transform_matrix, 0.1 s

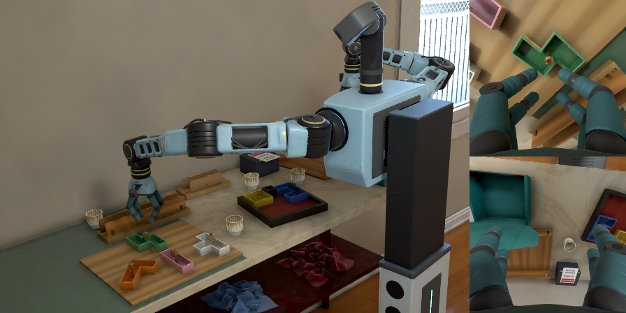R 337 -318 300, 0 0 -100, 0 100 0, 112, tips 19 -66 131, 19 66 131, -19 66 131, -19 -66 131. L 548 456 105, 0 -1 -100, 83 56 0, 25, tips 19 21 131, 19 -21 131, -19 -20 131, -19 20 131. Base. Camera -835 1349 872, 69 -64 -34, -69 -72 -6
right matrix: -1.000 0.000 -0.002 0.337 0.000 1.000 0.000 -0.318 0.002 0.000 -1.000 0.300; gripper: 0.112; thumb: 0.019 -0.066 0.131; index: 0.019 0.066 0.131; middle: -0.019 0.066 0.131; ring: -0.019 -0.066 0.131
left matrix: -0.557 0.830 0.000 0.548 0.830 0.557 -0.008 0.456 -0.007 -0.005 -1.000 0.105; gripper: 0.025; thumb: 0.019 0.021 0.131; index: 0.019 -0.021 0.131; middle: -0.019 -0.020 0.131; ring: -0.019 0.020 0.131
base: 0.000 0.000 0.000

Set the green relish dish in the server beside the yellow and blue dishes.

left matrix: -0.570 0.822 0.002 0.550 0.822 0.570 -0.002 0.460 -0.003 0.000 -1.000 0.105; index: 0.019 -0.020 0.132
